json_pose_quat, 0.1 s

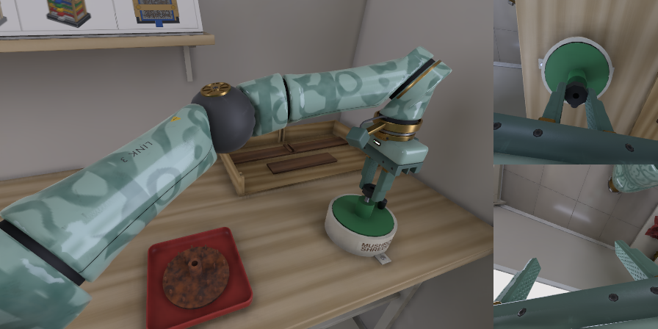R 207 -580 1108, 0 0 -100, 0 100 0, 110. L 621 71 1002, 1 -1 -100, 66 75 0, 29. Base. Head 37 33. Camera 179 53 1295, 67 50 -54, 60 -80 0
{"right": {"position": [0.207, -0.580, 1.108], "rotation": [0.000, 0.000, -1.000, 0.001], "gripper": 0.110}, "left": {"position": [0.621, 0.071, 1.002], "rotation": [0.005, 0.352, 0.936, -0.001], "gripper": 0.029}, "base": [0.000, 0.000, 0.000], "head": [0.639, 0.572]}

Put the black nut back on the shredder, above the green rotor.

{"left": {"position": [0.623, 0.072, 0.999], "rotation": [0.004, 0.352, 0.936, 0.000], "gripper": 0.000}}
